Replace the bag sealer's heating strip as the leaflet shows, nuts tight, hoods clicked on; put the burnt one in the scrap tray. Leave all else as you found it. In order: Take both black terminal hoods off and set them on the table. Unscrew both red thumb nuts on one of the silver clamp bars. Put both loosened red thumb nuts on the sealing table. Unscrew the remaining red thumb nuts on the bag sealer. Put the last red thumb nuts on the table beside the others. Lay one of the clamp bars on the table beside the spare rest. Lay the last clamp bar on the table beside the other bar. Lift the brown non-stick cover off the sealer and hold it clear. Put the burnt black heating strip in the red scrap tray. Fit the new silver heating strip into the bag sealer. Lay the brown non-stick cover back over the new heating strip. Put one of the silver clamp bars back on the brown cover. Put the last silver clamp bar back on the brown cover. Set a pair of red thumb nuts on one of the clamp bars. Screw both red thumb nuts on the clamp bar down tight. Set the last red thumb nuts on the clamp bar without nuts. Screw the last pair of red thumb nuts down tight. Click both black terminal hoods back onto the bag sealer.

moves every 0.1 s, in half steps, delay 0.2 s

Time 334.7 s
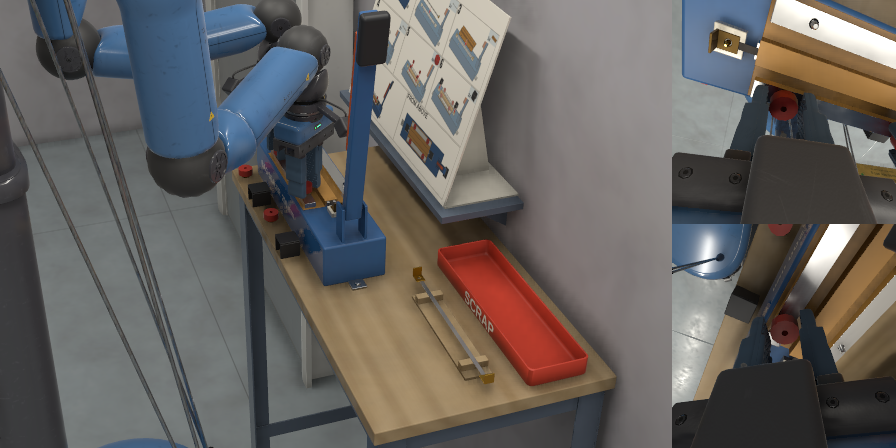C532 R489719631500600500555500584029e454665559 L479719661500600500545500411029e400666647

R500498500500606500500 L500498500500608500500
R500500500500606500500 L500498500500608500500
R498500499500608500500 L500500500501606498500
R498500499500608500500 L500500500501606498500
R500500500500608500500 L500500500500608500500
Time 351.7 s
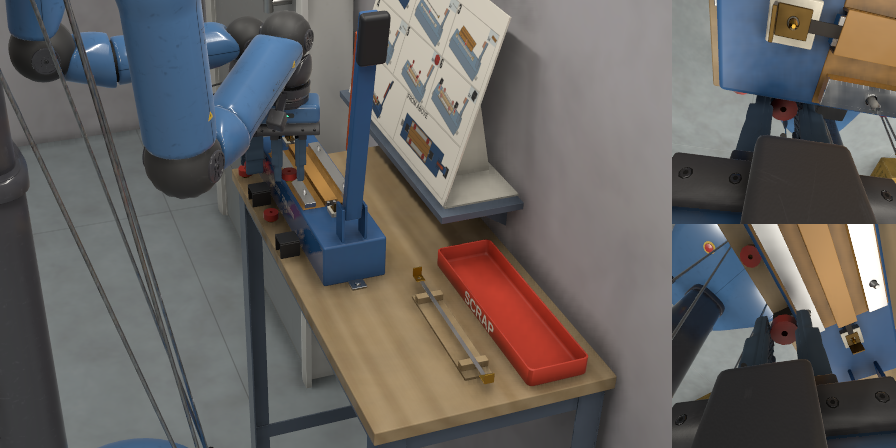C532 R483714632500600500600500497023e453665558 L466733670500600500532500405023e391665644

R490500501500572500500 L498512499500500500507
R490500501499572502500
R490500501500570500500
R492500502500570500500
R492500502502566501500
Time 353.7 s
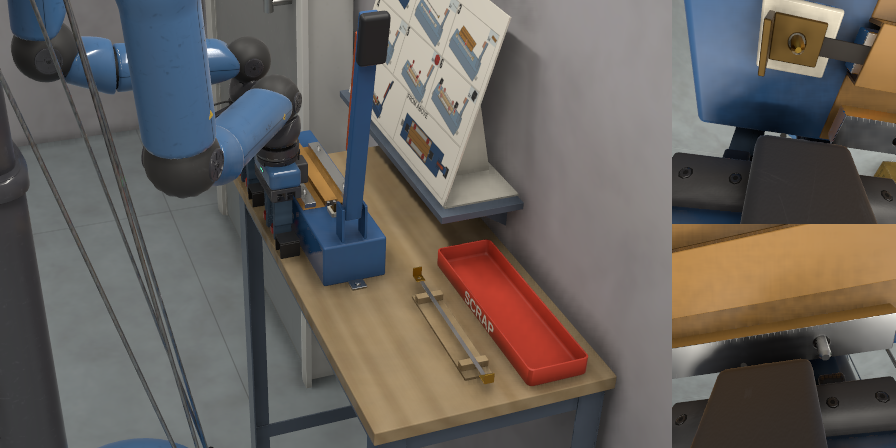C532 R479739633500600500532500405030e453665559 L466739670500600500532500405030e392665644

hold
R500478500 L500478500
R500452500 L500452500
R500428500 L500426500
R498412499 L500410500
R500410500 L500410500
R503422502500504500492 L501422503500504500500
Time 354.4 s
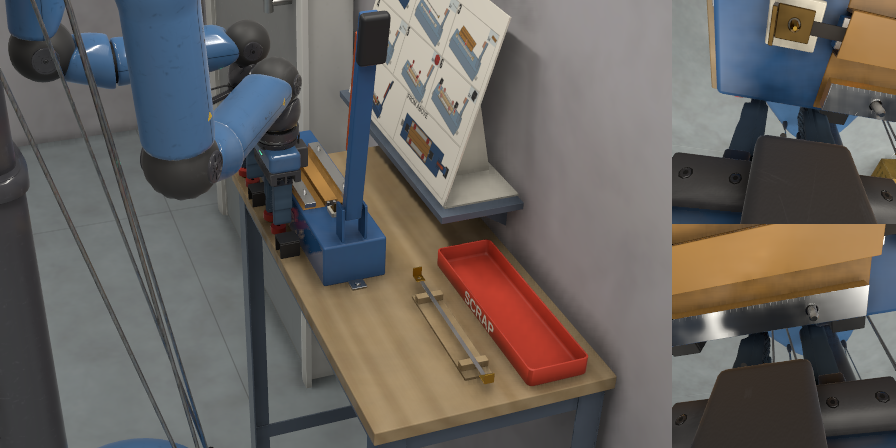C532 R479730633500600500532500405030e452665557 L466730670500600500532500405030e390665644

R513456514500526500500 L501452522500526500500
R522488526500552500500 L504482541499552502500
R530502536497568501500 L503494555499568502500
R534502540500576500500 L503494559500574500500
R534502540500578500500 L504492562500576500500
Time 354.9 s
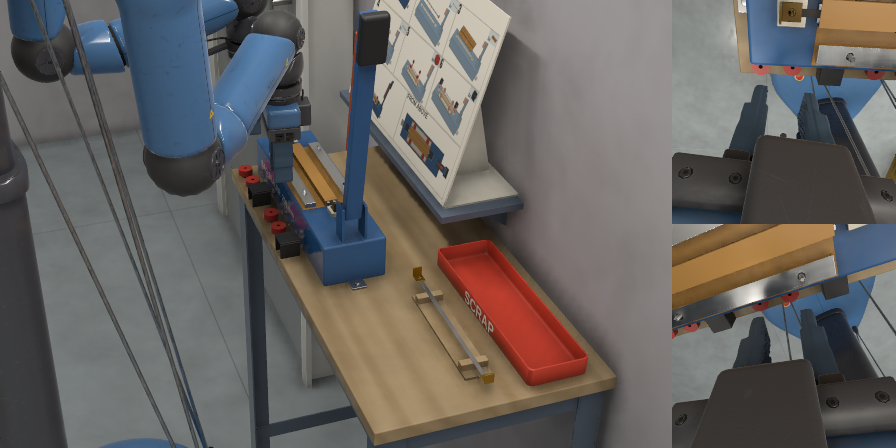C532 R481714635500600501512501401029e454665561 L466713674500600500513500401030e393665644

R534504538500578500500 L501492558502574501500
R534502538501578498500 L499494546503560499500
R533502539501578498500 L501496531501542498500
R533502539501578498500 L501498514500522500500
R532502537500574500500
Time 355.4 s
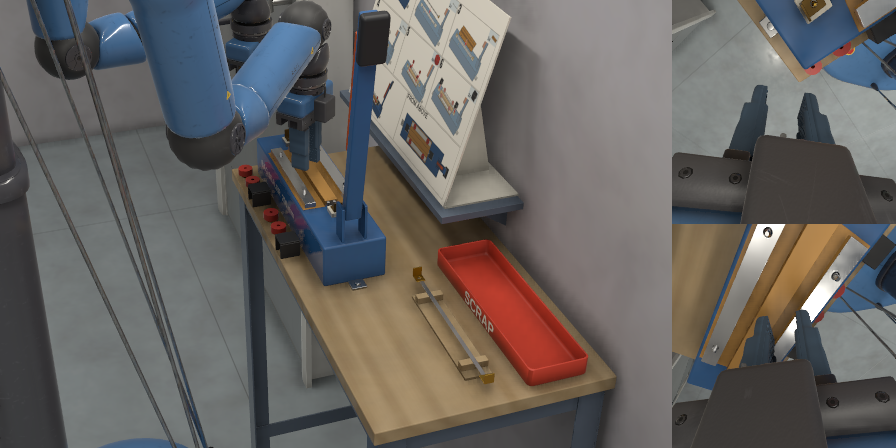C532 R489715645500600500449499414022e459663573 L467712689500600500453500412030e400666647

R527502529500560500500
R519500520501542498500
R508500509501522498500 L500498500
hold
hold
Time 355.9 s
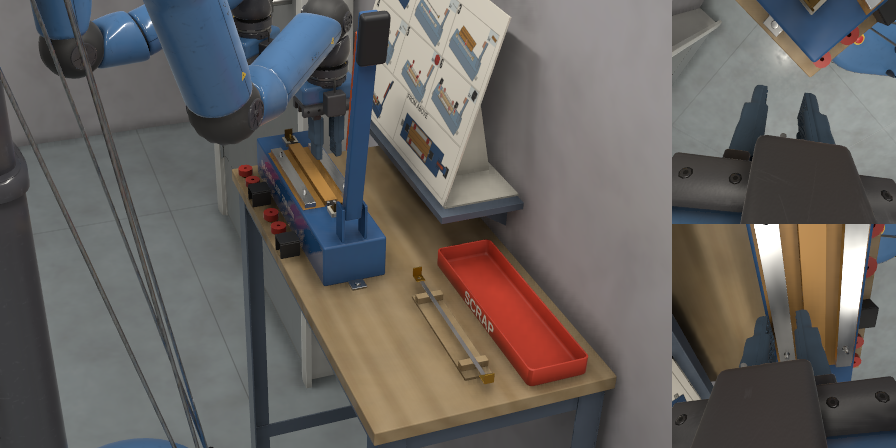C532 R498716655500600499407500463022e465659583 L467711692500600500441500419030e401666648

R500498500
hold
hold
R500512500
R498524499
R498528499
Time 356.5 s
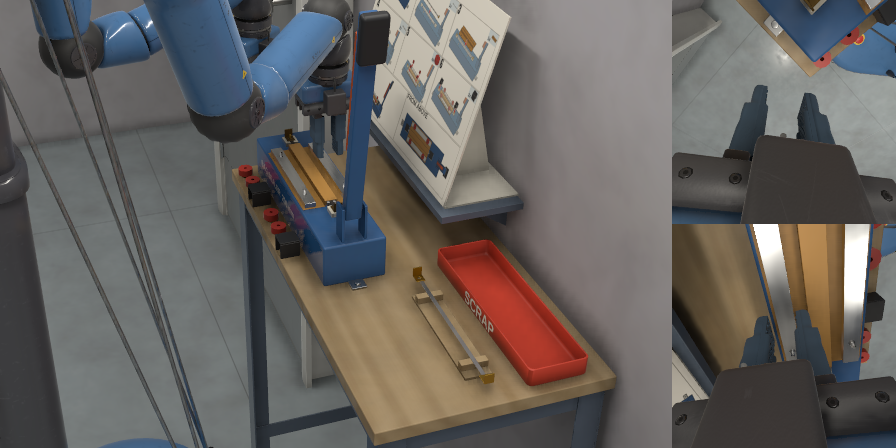C532 R498716656500600500405500468022e465659583 L467711692500600500441500419030e401666648

R500526500
R500514500
R500504500
hold
R500500500502500501486
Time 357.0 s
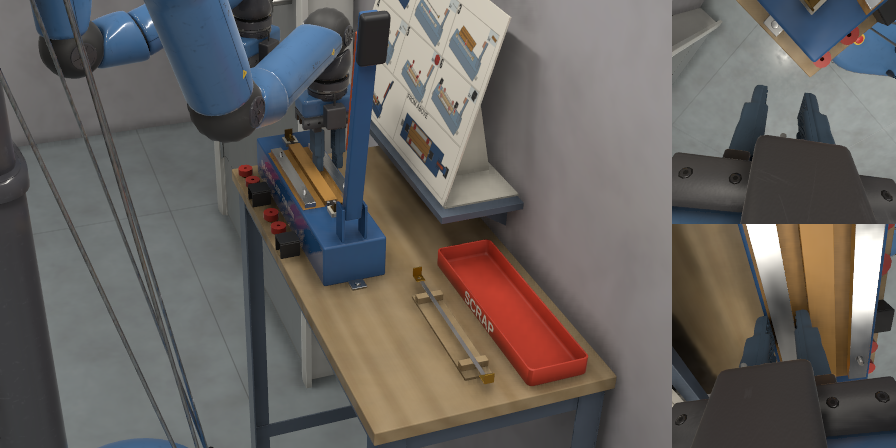C532 R498722656500600500405500468022e465659583 L467711692500600500441500419030e401666648

hold
L500500500
hold
hold
hold
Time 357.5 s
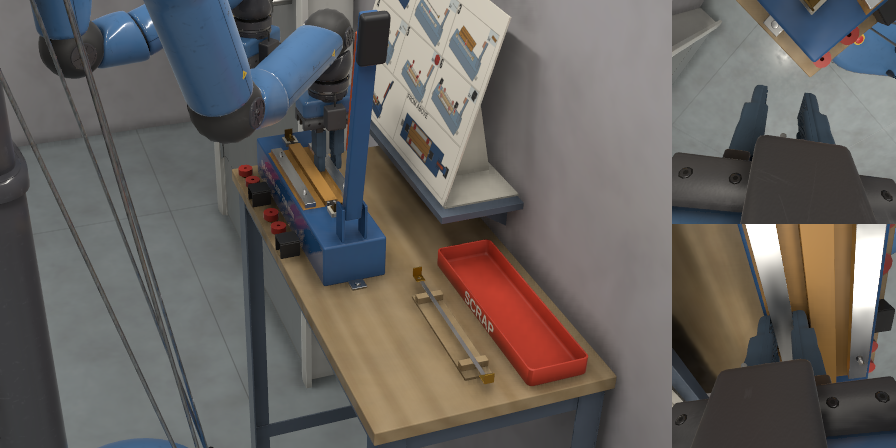C532 R498722656500600500405500468017e465659583 L467711692500600500441500419030e401666648

R500482500
R500466500
R500458500
R499460495
R490474469499500497500
R479490440501500494500
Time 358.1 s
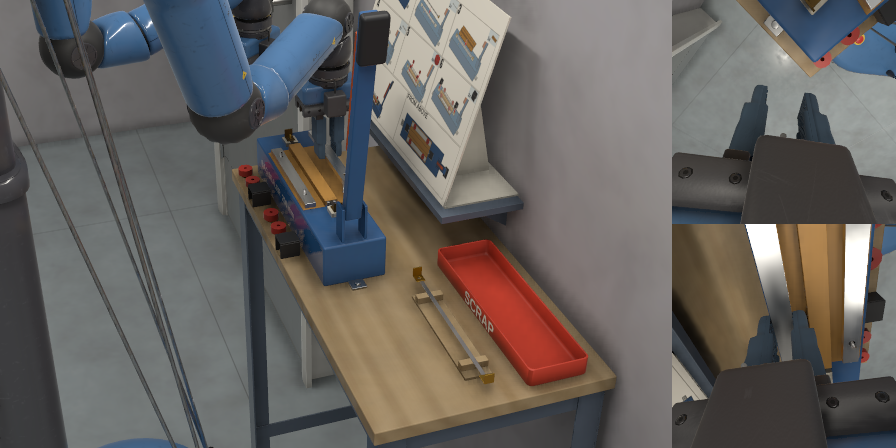C532 R498715656500600501405500468017e465659583 L467711692500600500441500419030e401666648

R470498419502500492500
R466500407503500490500
R466500402503500490500
R468500403501500489500
R474500405500500491500
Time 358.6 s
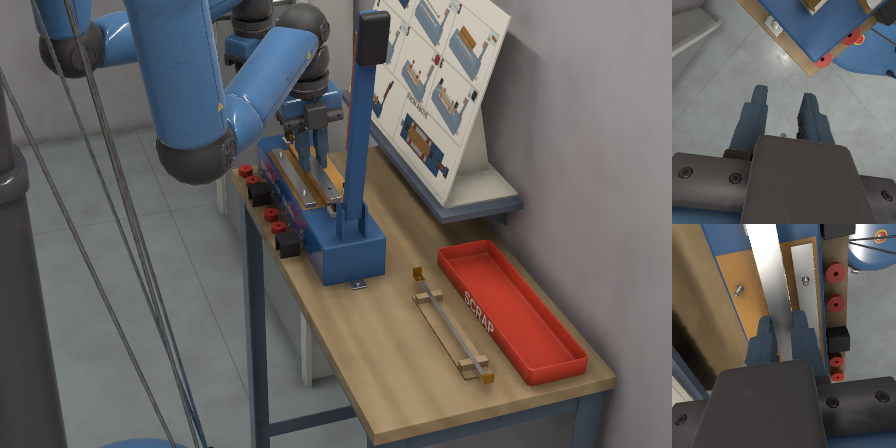C532 R491713636507600503405507468017e456664565 L467711692500600500441500419030e401666648

R484502403501500494500
R504504401
R520506401
R529508401498500499500
R533508402
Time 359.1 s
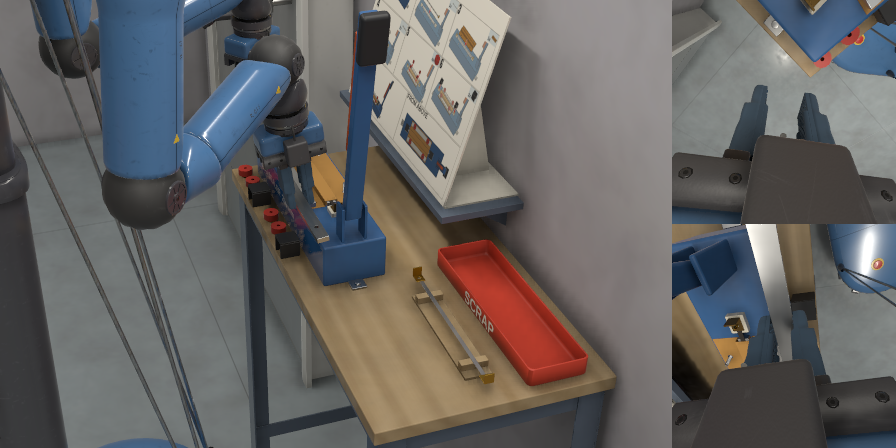C532 R488713609512599505406513468017e444664539 L467711692500600500441500419030e401666648

R533508402
R534510404
R537514406
R544520410497500501500
R556534426496500507500
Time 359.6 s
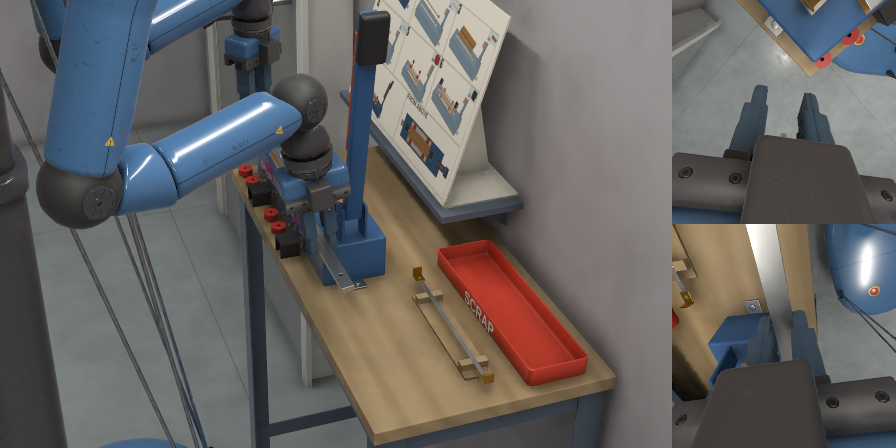C532 R497716583513599505406513468017e426660533 L467711692500600500441500419030e401666648

R568546442494500510500
R575552449493500512500
R573554452495500513500
R560558460497500510500
R542560471497500505500
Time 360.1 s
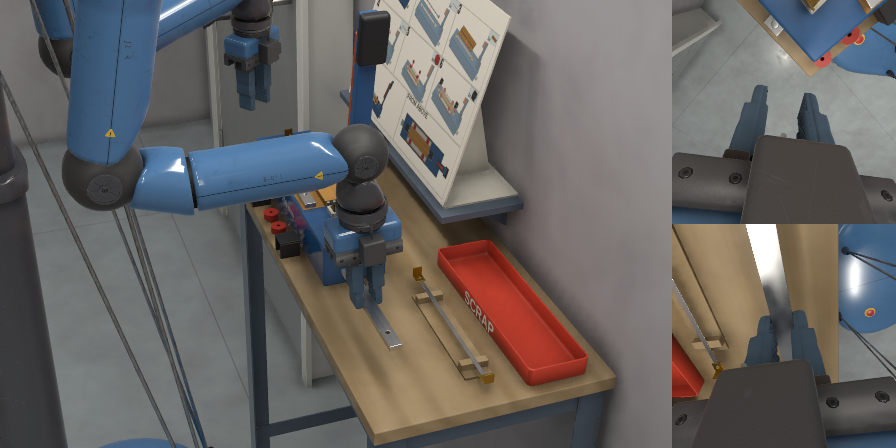C532 R513727565504600502405505468017e430663547 L467711692500600500441500419030e401666648

R522550485496500502500
R506534497497500501513
R502516501
hold
hold
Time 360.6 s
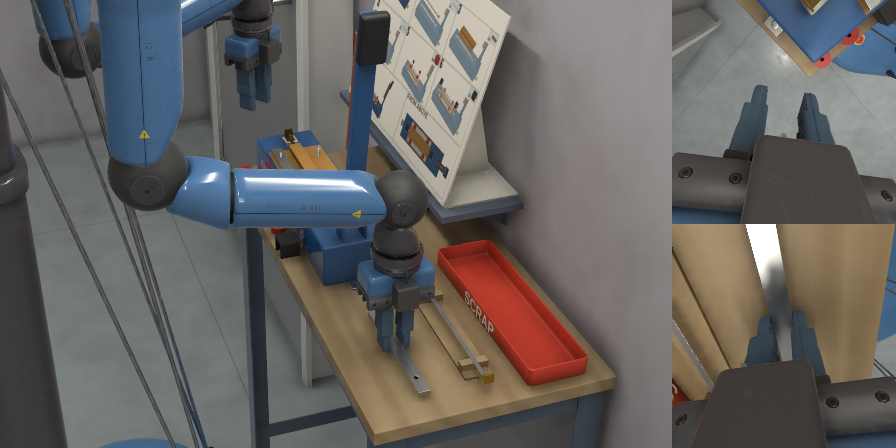C532 R521740559500600500405500468017e443665551 L467711692500600500441500419030e401666648

R500500500
hold
hold
hold
R500486500
R500470500
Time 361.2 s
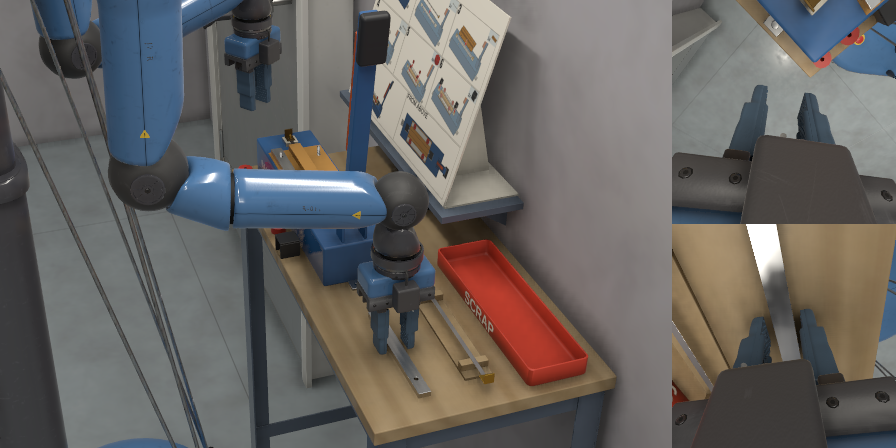C532 R521740560500600500405500468030e443665551 L467711692500600500441500419030e401666648

R500458500
R496450502501500498492
R474452517503500495500
R449458533505500491500
R431456541504500489500
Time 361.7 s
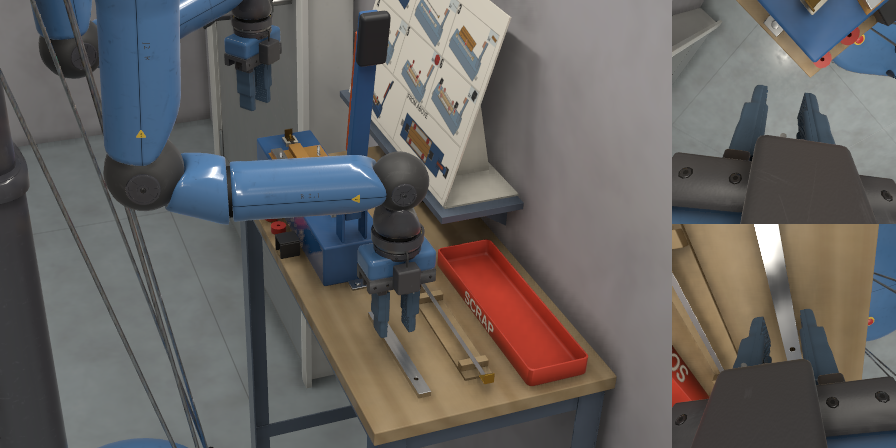C532 R521731560501600500405501468030e441665551 L467711692500600500441500419030e401666648

R424452549505500487500
R427456560504500489500
R436464572505500491500
R451476585
R463488597
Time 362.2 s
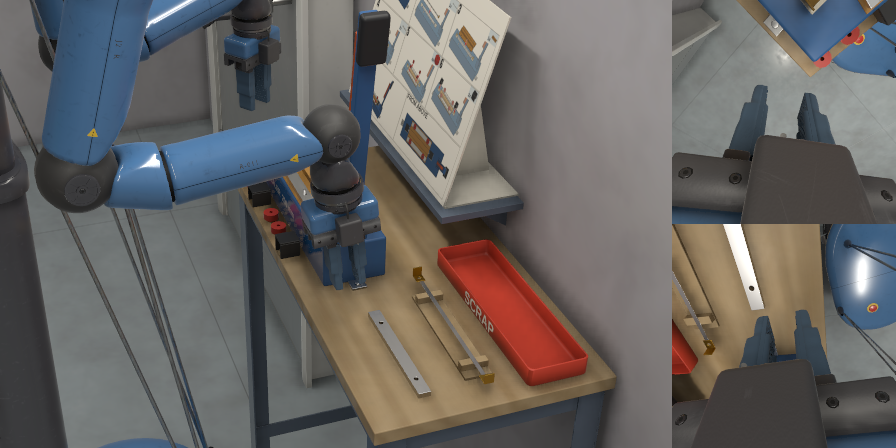C532 R503719572511599503406512468022e422660541 L467711692500600500441500419030e401666648

R468492604
R467492606
R466492605
R466492605
R468494604501500503500
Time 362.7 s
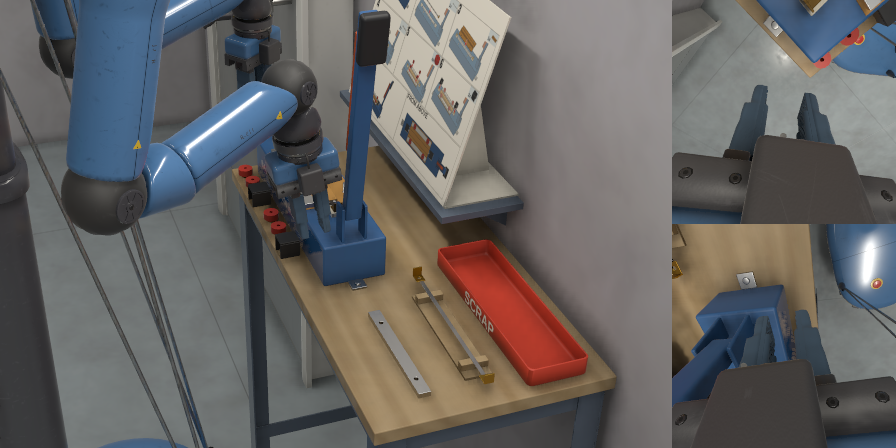C532 R493715595513599504406514468022e435662532 L467711692500600500441500419030e401666648

R474498605500500504500
R482502607498500508500
R489506609498500512500
R491508608497500514500
R491508601498500512500
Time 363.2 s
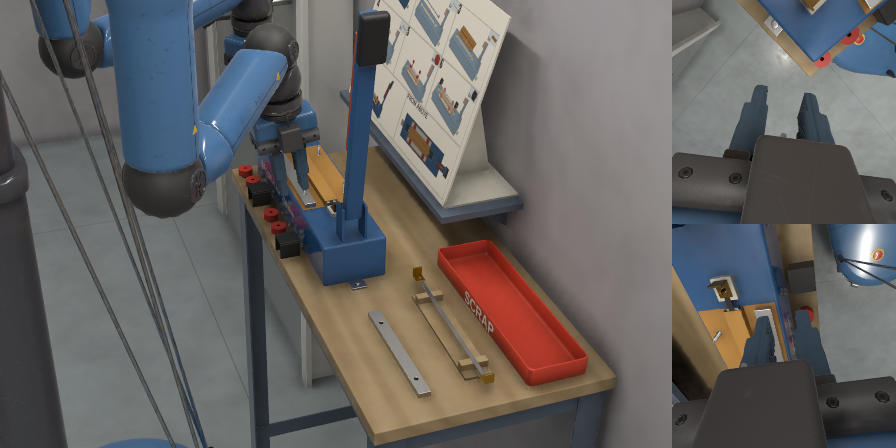C532 R485714626511599503406511468022e450666550 L467711692500600500441500419030e401666648

R493506581499500511500
R494504554498500508500
R499500527
hold
R498500499
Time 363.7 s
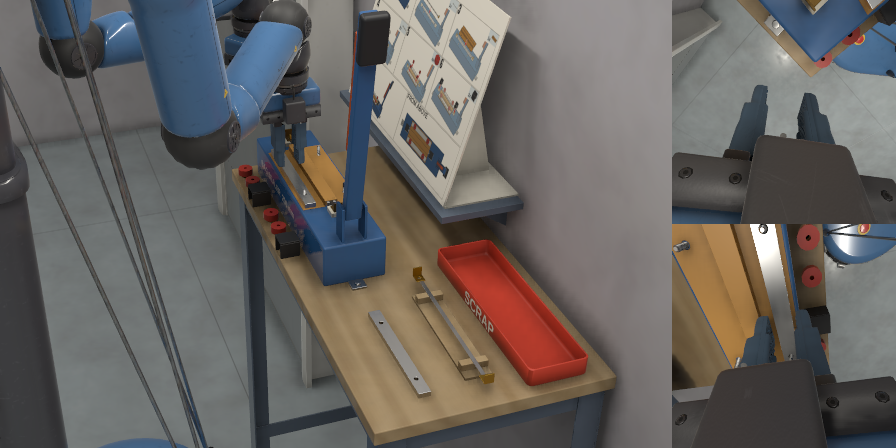C532 R483716649500600499405500468022e458663574 L467711692500600500441500419030e401666648

hold
R500500500
hold
R500506500
R500518500
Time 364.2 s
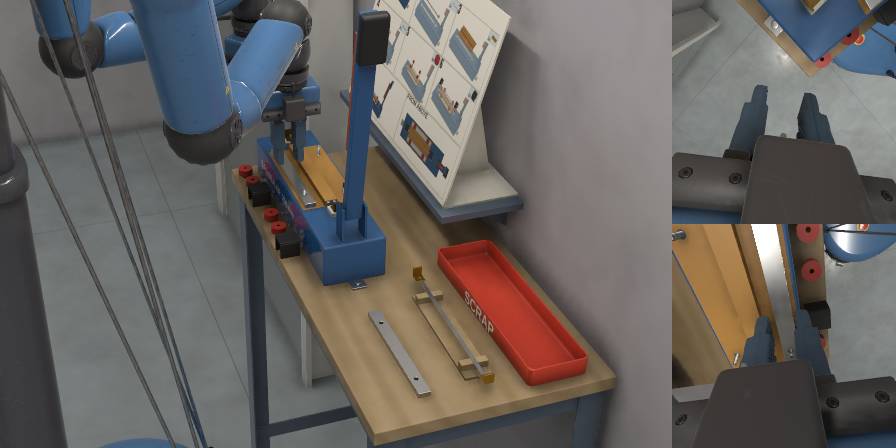C532 R482716650500600500405500468022e458662575 L467711692500600500441500419030e401666648

R500526500
R500528500
R501520498
hold
R500502500
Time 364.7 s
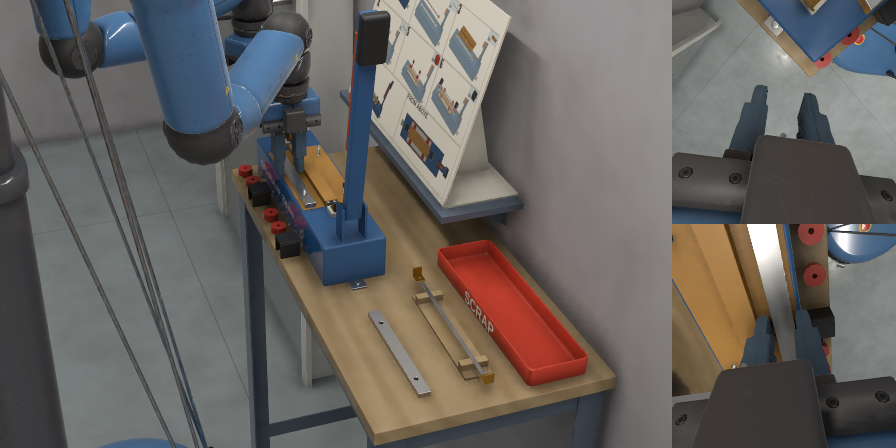C532 R482721650500600500405500468022e458662575 L467711692500600500441500419030e401666648

R500500500502500501486
hold
hold
hold
hold
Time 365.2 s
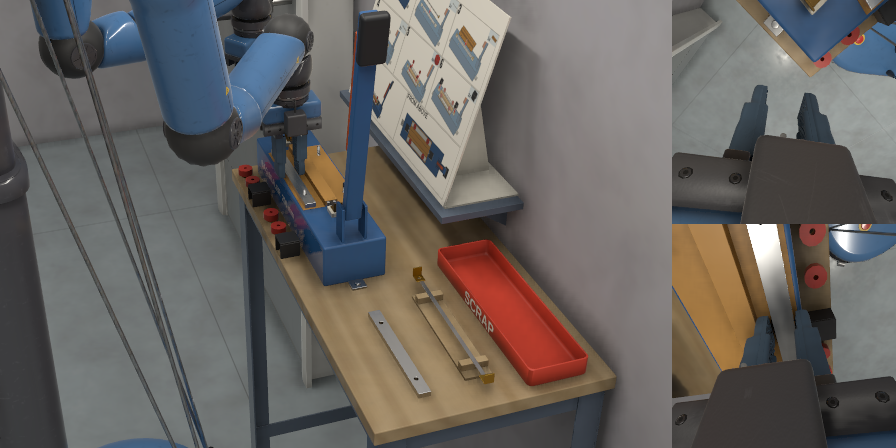C532 R483722650500600500405500468022e458663574 L467711692500600500441500419030e401666648

hold
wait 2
R498484499
R498466499
R500458500
R500460496498500499500
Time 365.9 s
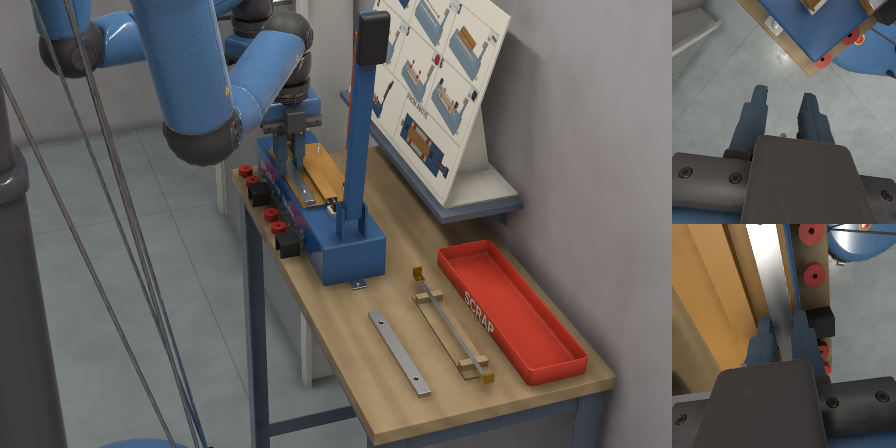C532 R483720650500600500405500468017e458663574 L467711692500600500441500419030e401666648

R502474469500500496500
R504492436502500492500
R508498413503500490500
R508498401504500489500
R508500397502500488500
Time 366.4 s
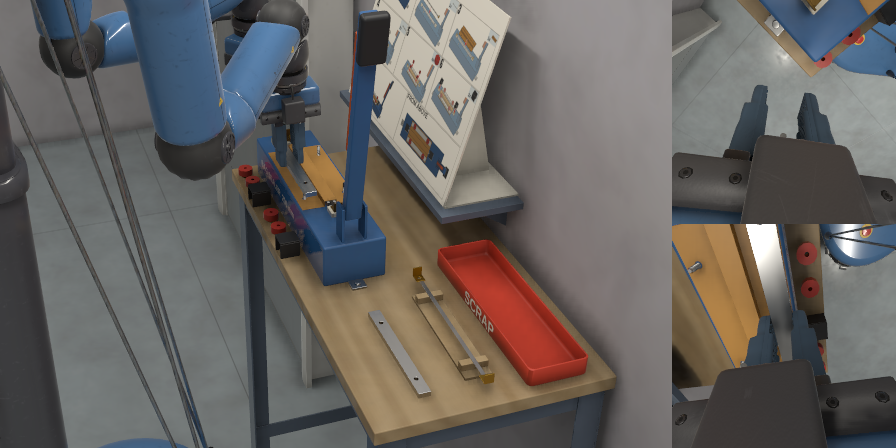C532 R483713641504600502405504468017e456664567 L467712692500600499441500419030e401666648

R510500398502500488500 L502500497502502501500
R518502400 L511502481500510500500
R524506401500500496500 L525502461500518500500
R529508401 L538504437500528500500
R533508402 L548504419500536500500
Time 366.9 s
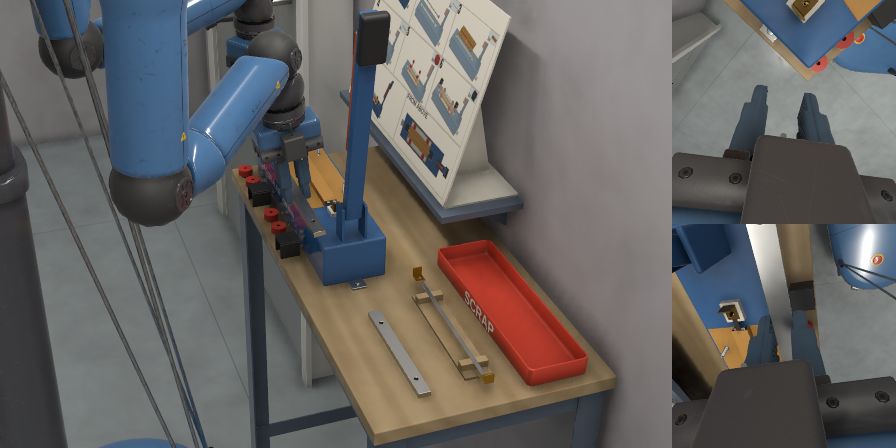C532 R486713616512599505406513469017e445665541 L468712690500600500438500421030e401666648

R533508402 L553504411500540500500
R533508402 L554506409500542500500
R534510404 L553506411498542499500
R536514405497500501500 L550506416498538499500
R538530413497500505500 L540504433498530499500
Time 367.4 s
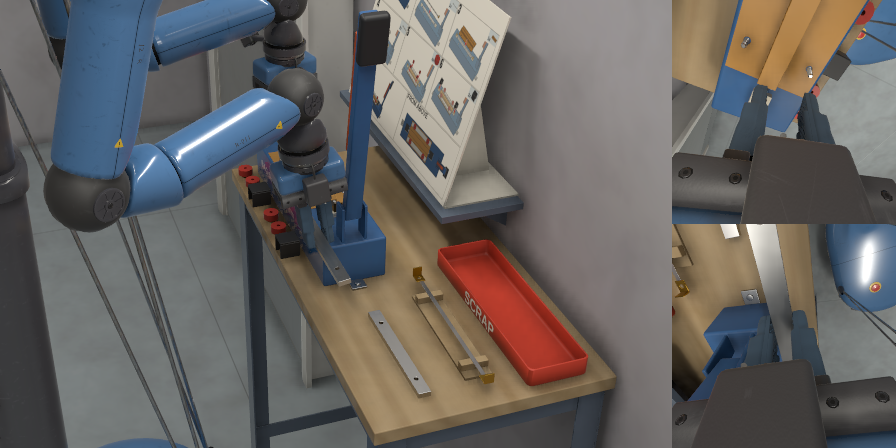C532 R496715586513599505406514468017e428661532 L482713666500600501414500449030e404665648

R543546421495500509500 L529502454498522499500
R545556425493500512500 L516502477
R546560432492500514500
R538562446494500510500
R527562460496500507500
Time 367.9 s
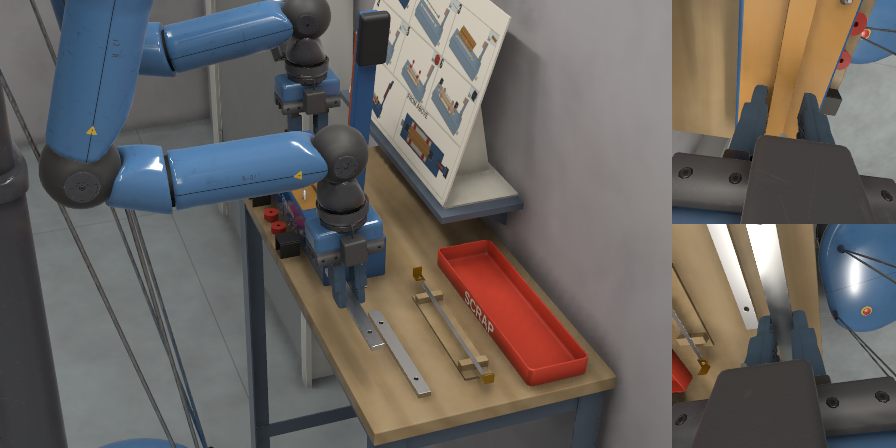C532 R507726564505600502405506468017e424661546 L490714653500600500405500468030e411665648

R515552478 L498498499500502500500
R504534493499500502513
R500516500 L498500499500500500500
hold
hold
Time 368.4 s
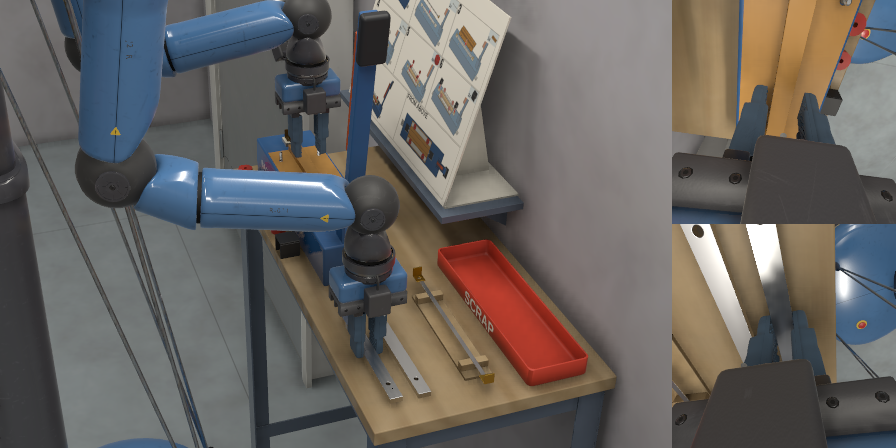C532 R511739556500600500405500468017e433664551 L490714653500600500405500469030e411665648

hold
hold
R500500500
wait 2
L502516501
R500500500 L502532501
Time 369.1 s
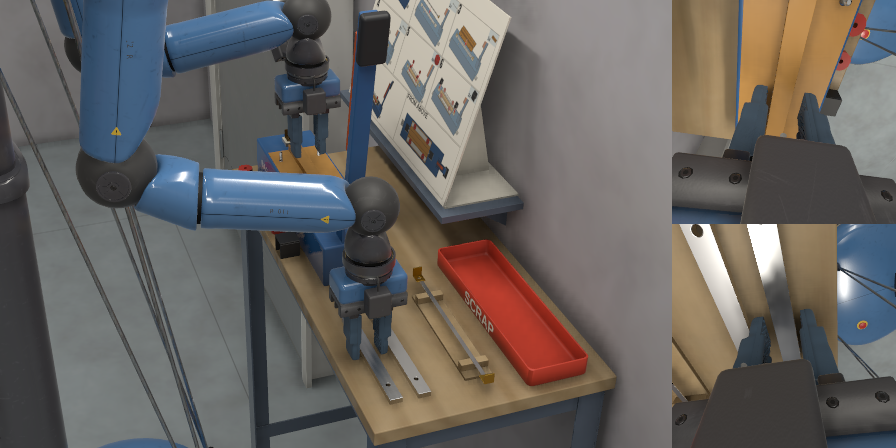C532 R512740556500600500405500468030e434664551 L490714653500600500405500468030e411665648

L500536500
L499532502
L500520500
L500506500
hold
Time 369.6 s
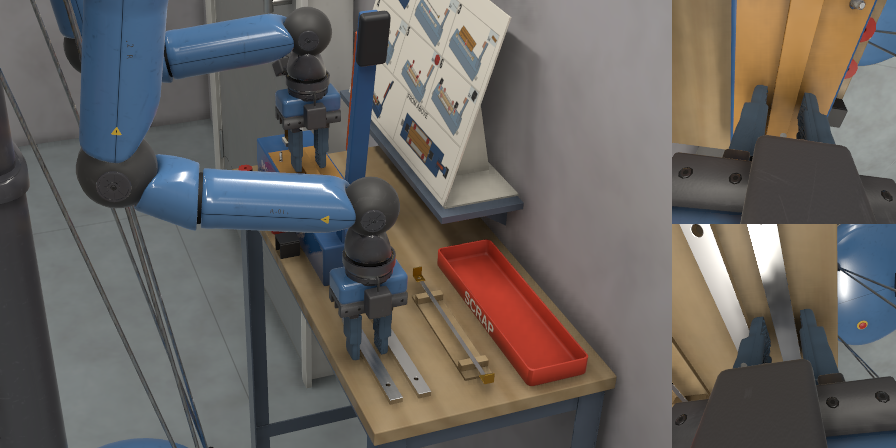C532 R512740556500600500405500468030e434664551 L490721653500600500405500468030e411665648

L500498500500500500479
hold
hold
hold
hold
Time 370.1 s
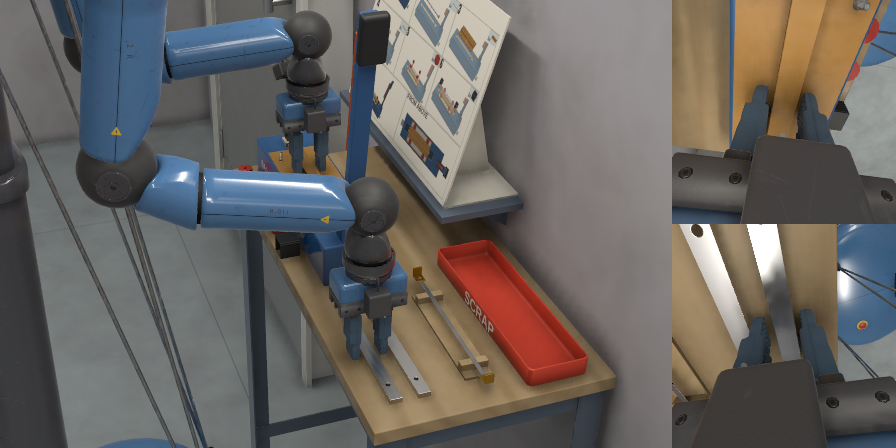C532 R512740556500600500405500468030e434664551 L490722653500600500405500468022e411665648

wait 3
R500486500 L500482500
R500470500 L500464500
R500456500 L498454499
R495450504500500500490 L499454506
R483450525501500494500 L502466536
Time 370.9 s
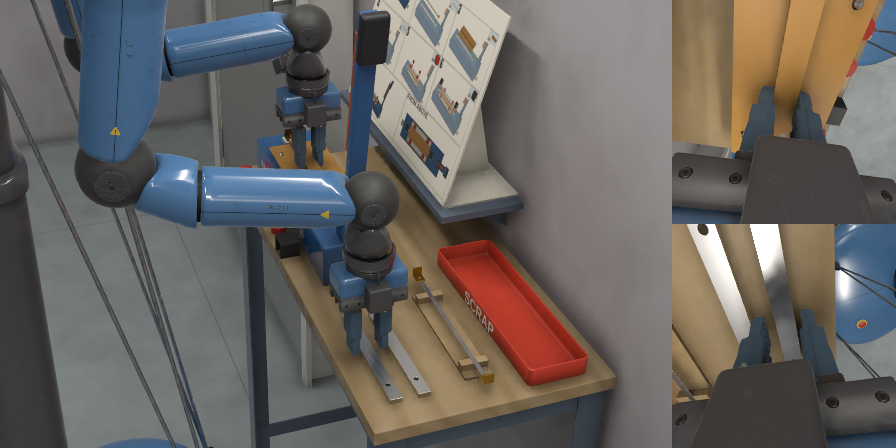C532 R512737556500600500405500468030e433664551 L491718653500600500405500468020e411665648

R468452548504500489500 L509480569
R455448567505500487500 L510484591
R451446578506500485500 L510484603
R455458587504500489500 L511484605
R458472594504500493500 L512482599
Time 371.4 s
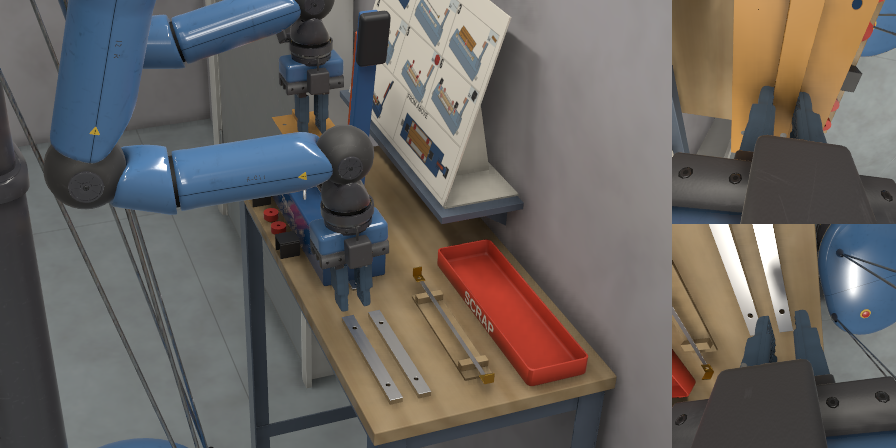C532 R507724564506600502405506468021e424661545 L492710663500600500405500468020e415664650

R464482599 L512486580
R467488603 L508490555
R467490606 L505496528
R465492606 L501498510
R465492606
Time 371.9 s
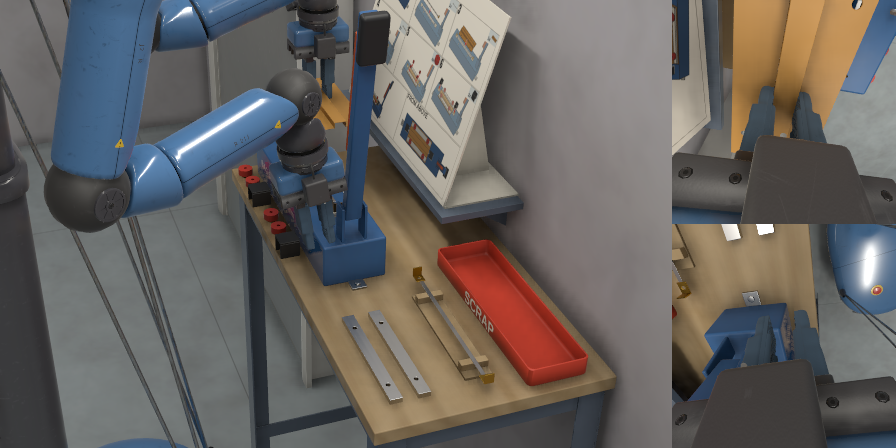C532 R494715591514599504406515468020e431661531 L494706689500600500405500468020e423662657

R475492601500500504500
R521496572498500512500
R567502540496500519500
R575504518496500519500
R556502507497500514500
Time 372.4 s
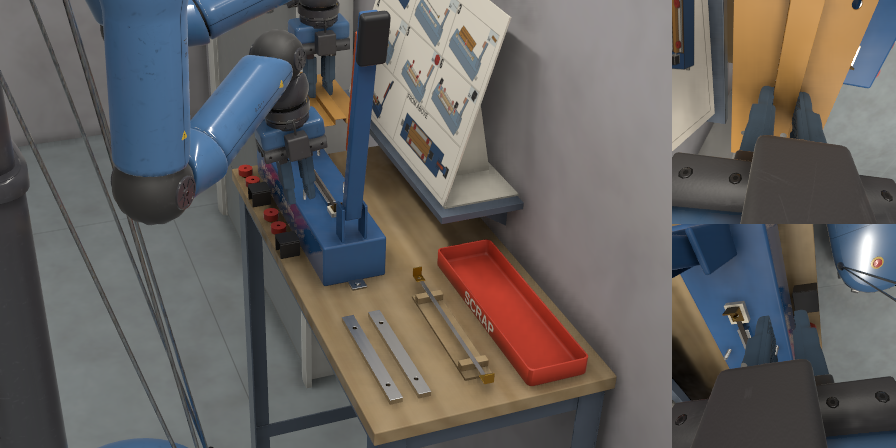C532 R489713617510599503406511468020e447665545 L494706691500600500405500468020e423662658

R530500501
hold
hold
hold
R500500500
